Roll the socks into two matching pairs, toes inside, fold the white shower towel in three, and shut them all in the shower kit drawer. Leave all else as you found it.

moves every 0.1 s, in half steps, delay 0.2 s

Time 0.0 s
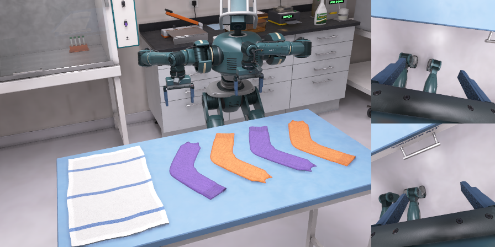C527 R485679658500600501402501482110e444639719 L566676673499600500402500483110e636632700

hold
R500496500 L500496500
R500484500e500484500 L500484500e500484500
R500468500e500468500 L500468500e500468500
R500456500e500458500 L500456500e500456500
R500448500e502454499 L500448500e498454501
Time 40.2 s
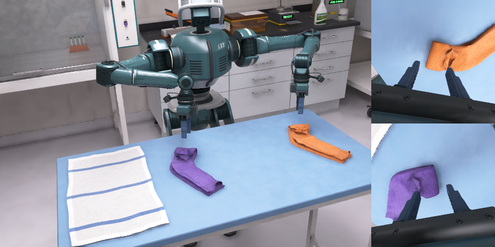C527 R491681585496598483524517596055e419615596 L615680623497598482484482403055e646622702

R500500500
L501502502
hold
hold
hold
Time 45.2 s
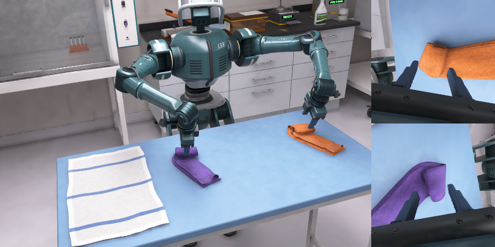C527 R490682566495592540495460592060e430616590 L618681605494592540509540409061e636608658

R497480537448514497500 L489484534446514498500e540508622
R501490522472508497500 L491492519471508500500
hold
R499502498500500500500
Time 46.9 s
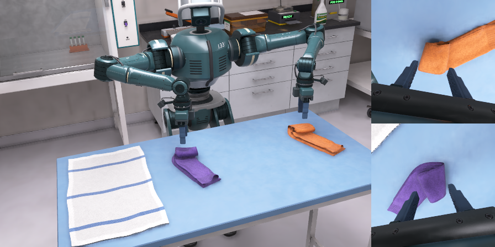C527 R489685578497598483514518597062e419612596 L616684616498598483492483402062e646617693

R498548496 L498548496
R497542493 L499542492497500499500e501514482
R496540491500500500486 L499540492499500498486
R498526490 L499526492500500500500
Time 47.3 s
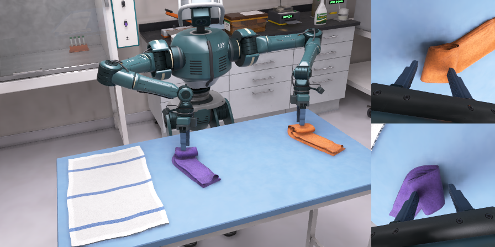C527 R489696578495597475518526595062e421616594 L615695616497597474489474404062e647621696

R497512488500500500475 L500512489500500500475
R498508486 L500506485
R498506486500500500490 L499506487500500500490
R498506490500500500490 L500506491501500502490
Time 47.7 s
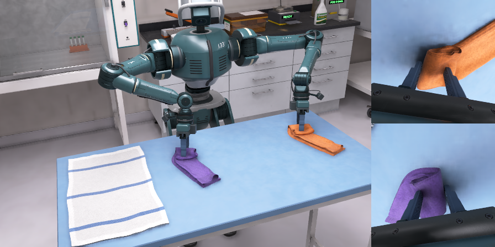C527 R488699576495597475518526595037e422618594 L615698614497596474489474404037e647622693

R497508488500500500490 L500508489503500501490
R497510488502500499490 L500510489502500499490
R498512490503500501490 L500510491502500499490
R498512495503500501491 L500512496503500501491
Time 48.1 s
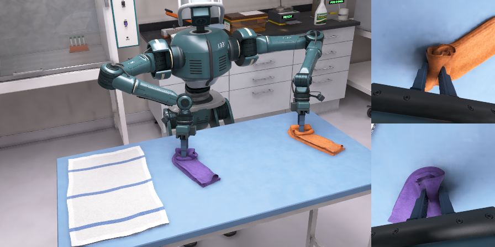C527 R488699573495596474518527595017e421618594 L615698611497596473488473404017e647621691

R496508500506498499500 L498508501507498501500
R484496518526490499500 L485494520527490501500
R472480539548482498494 L472478539548480500494
R464464551562476496494 L461462550561476499494e482460422
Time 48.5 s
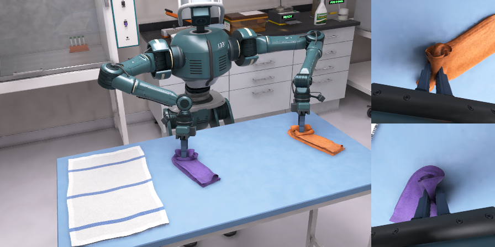C527 R487698573496598480515521597012e420617595 L614697612497598479491479403012e646621688

R465452553566474496500 L460452551566474501495e479460420
R474456540565472499500 L469456538565472503495e475474421
R486464522564468502500 L481466522565468508495e470484419
R497480499562464507500 L497480497562464511500e468500420
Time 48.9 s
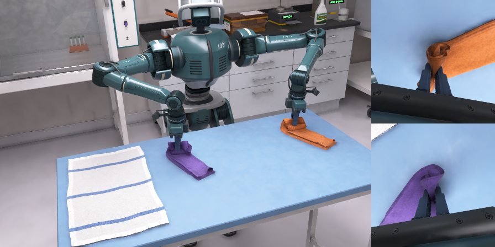C527 R480691582498598518500482598011e415616598 L607690620497598518507518402010e643614672

R507490481560460510500 L506490480557462514500
R513504470554456513500 L513504470551458516500
R515514465548454513500 L515514465548454518500
R514524463537456514500 L516524462536456517500
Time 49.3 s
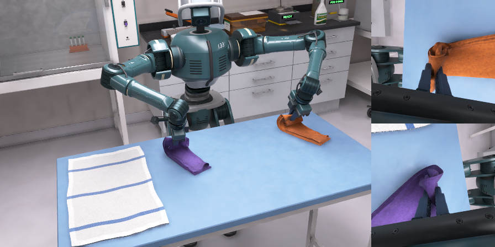C527 R481687580479578559476437574011e434620588 L606686618475578557529562427010e636617656

R512532464525460513500e620536479 L518534461525460513500
R512532464514474507500e597522491 L518534463514474507500
R512526464504488505510 L516526467505488502510
R503512479500496500507 L507508481500496500508
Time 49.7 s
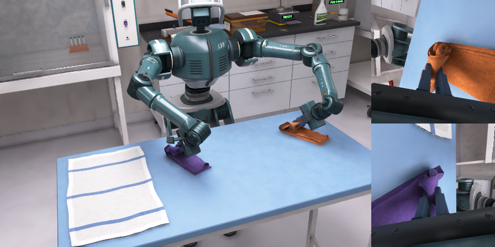C527 R484693572456562565465421551011e458628583 L610693610451562562538579451010e629629645

R497498497500498500515 L501496497499498498514
R495486504 L498488505
R495488504498500501526 L495488504500500500523
R497490503 L497490503
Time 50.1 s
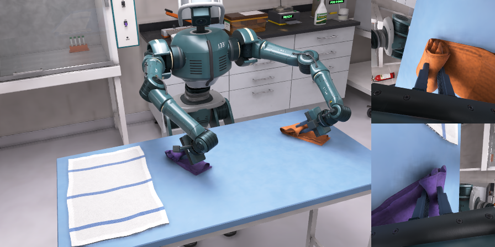C527 R484694570454561565465421550022e461628583 L610693608450562561539579452025e628630644

R500488500499500498512 L500490500499500498509
R508476488493500494500 L510476489492500493500
R515462476484500490505 L519462478483502488505
R514458478468506484500 L516458482472508482500
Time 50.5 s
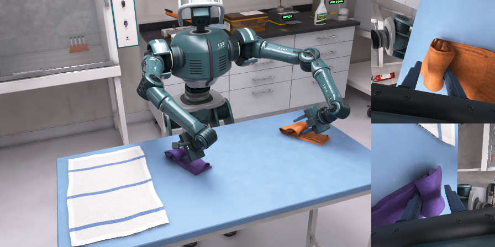C527 R485690570455564563463423552048e459626583 L611690608451564560541577451048e629627645

R506462493458514480505 L507462492461514476504
R493472510450524477500 L493470510453522473500e542436573
R484480523447528476504e375444539 L481480522448528473505e541442587
R480484529445530476500 L476486529446530474500
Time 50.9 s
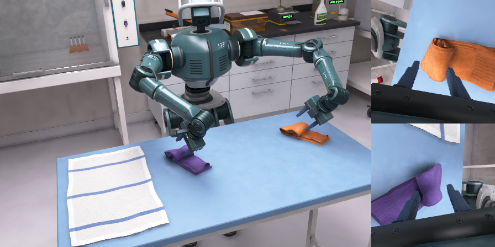C527 R486682568471584545460446574058e444614586 L612682606469584544545554429057e635615655

R481484531445528476504 L476484529447530476504
R480484529448526477500 L475484527452528476500
R483484525455524479500 L477484521457526478500
R490490518475516487500 L484490514474516486500
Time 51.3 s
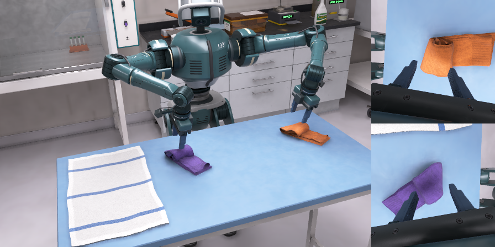C527 R482679573491598516471482594066e418607598 L608679611491598516536518408066e642609673

R499498507491506495500
R502502499
L500502500501500502500
hold
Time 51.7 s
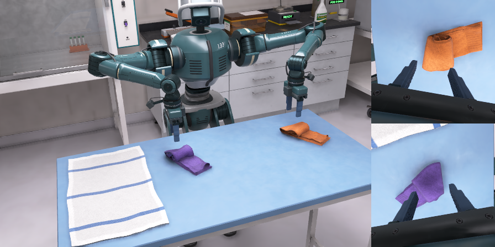C527 R480678576500600499479501598066e411608603 L606677613500600500528499404066e643609678

hold
hold
R501522506484502498500 L506522508484498494500
R501544513467506495500 L507544516469496490500
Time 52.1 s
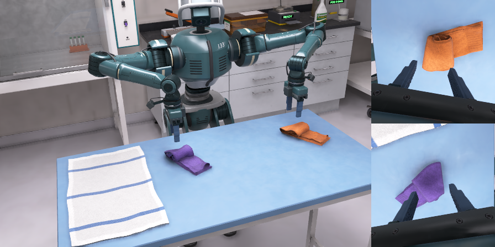C527 R480678576500600500479500598066e411608603 L606677614500600500528500404066e643609678

R502556514464506494500 L506556519467496491500
R504558509471506494500e492520501 L505558511472498491500
R503556501483504497500 L505554502482498495500
R502546495493500499500 L502546495493500499500
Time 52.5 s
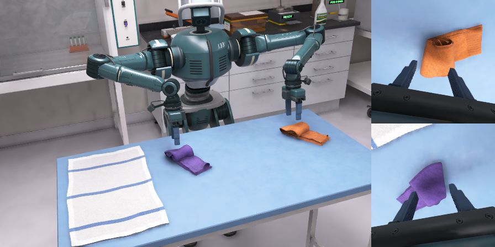C527 R481688578504597477484523596066e408612604 L607688617507597478529477407066e646616688

R500542491e505532491 L502542490
R500538491500500500489 L502538490500500500489
R500524491 L503524492
R502510490500500500480 L505510491500500500477
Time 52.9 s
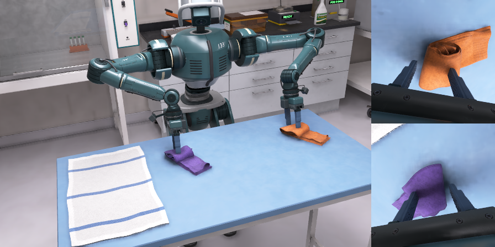C527 R481697577504597474484526595066e410617602 L608696615508597475529474408066e646618686

R501508488 L503506492
R500508491502500499490 L503508492502500499490
R500508491503500501490 L503508492503500501490
R500510491503500501490 L503510492503500501490
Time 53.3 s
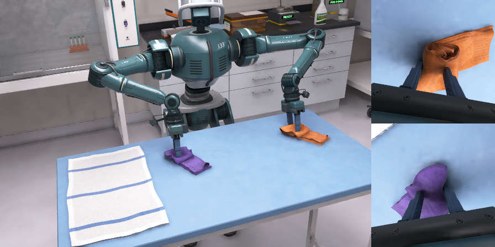C527 R482698575505596473484527595037e410618601 L608698613508596474529473408039e646618684

R501512493503500501490 L504512494503500501490
R499514494503500501490 L504512494503500501490
R499516492503500503490 L504514494504500500490
R499518494505500502490 L504516494504500500490
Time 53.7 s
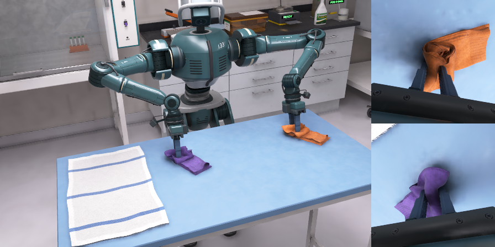C527 R482698573505596473484528595021e411618601 L609698611508596473529472408021e645618683

R498518496 L503516497505500502492
R495516502507500501493 L499514503506498504500
R482506528518496505500 L478506523516496506500
R467496557530492508500 L453496547529492511494
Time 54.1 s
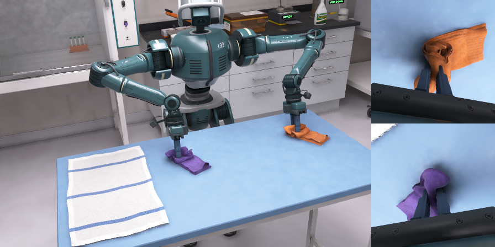C527 R482698571505596473484528595012e411618601 L609697610508596474529473408012e645618682

R457486579540490510500 L434484567538490516500
R453476589544488511494 L428474574541488517495
R452468592545488512500e473490528 L425468576541486517495
R451466590545488512500e477490526 L426466573541486517495
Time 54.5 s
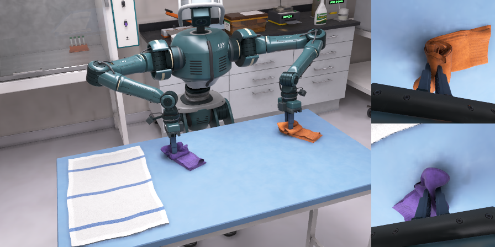C527 R475695583501600493478507597010e405617606 L599695620501600493536493407009e644616678

R457466583548486513500e487492515 L428466570541486519500
R465470568550482514500e505494496 L438468561542484520500
R488478527554476522500e553486447 L473478528548478529500
R513490490559470528500e604484409 L511492495554470537500
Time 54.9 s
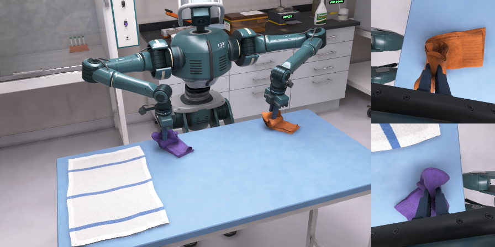C527 R465688602489595529468469590010e402616609 L583687636486596525545528415009e643614673

R531504466560466530500 L533506472553462540500
R533514461552464527500 L537514466548460538500
R530526464538466520500 L535524466536464530500
R528534465524472513500 L535534466522470521500
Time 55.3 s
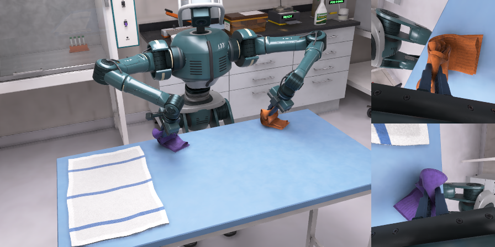C527 R468687598464575556462434564010e428616591 L586687633457576548549564442009e642620670

R527534463510482508500 L534536469511480510500
R525526467504492505510 L531528473506490504510
R513510481501498502508 L517512484
R502496495500500500516 L503496497500500500518
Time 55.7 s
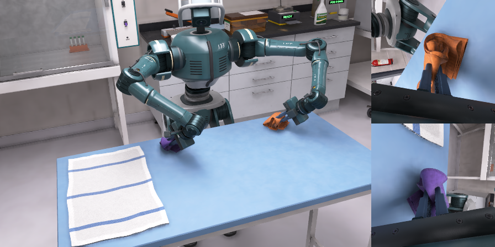C527 R475694590447561559459421546016e445623585 L594694626438561548548579462014e641627666

R495488504 L495488502e503486501
R496490506 L495488502499500498500
R497494503
R498498501
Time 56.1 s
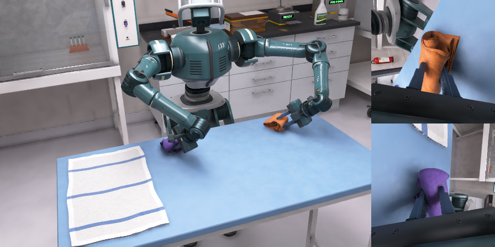C527 R475693590447561559459421546032e445622585 L594692625438562548548579462032e641625666

hold
hold
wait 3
R498496501500500500512 L499496503500500500512
R500490500499500498516 L500490500499500498517
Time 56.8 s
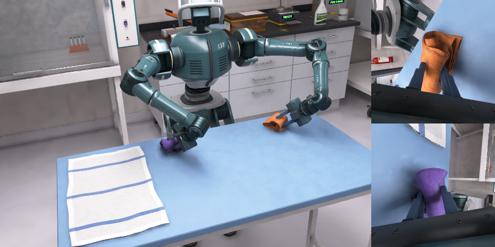C527 R475692590447561559459421546032e444622585 L594692626438562548549579462033e641625666

R513470485490500492500 L515470489491500491500
R523454474479502483512 L528454479483502481508
R513454485461508472500 L515452489467510467500
R494464507447518465506e392444547 L492462506455518454506
